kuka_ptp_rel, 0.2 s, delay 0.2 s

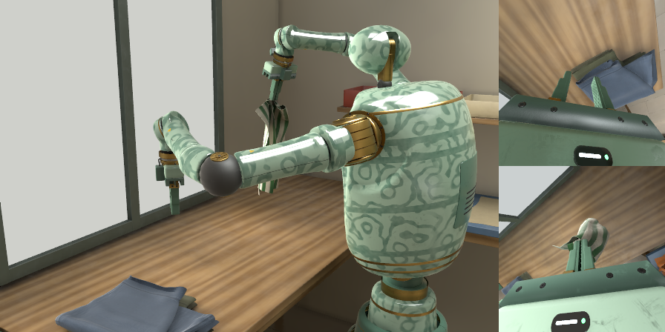R joints 144 37 -115 88 140 -105 101, 561 -245 463, 30 -9 -95, -40 -92 -4, 2. L joints 81 57 -63 94 126 -127 -57, 518 352 236, 0 0 -100, -69 72 0, 39. Torso joints 282. Base. Camera -359 1367 685, 52 -82 -25, -85 -53 -1

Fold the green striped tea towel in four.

R: GRIP(0.0)
